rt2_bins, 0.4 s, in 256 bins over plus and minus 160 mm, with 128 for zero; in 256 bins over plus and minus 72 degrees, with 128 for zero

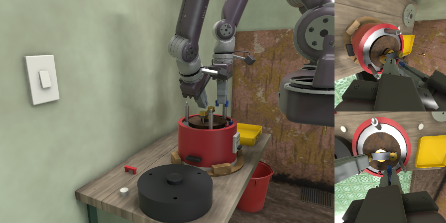R 338 -19 216, 0 0 -100, 14 -99 0, 10. L 381 46 214, 1 -61 -79, -12 -78 61, 2. Base. Camera 58 804 402, 50 -83 -25, -86 -51 -3

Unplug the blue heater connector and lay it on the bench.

0 200 103 132 129 128 165 255 128 127 132 150 102 77 232 128 128 128
